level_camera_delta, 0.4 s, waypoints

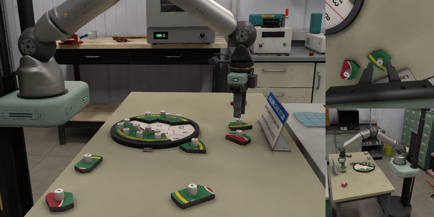R 222 302 988, 0 100 0, 47 0 88, 32. Base. Camera 354, -1 28 96, 100 2 0

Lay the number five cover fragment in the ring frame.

R501515499500500500500 B500500500
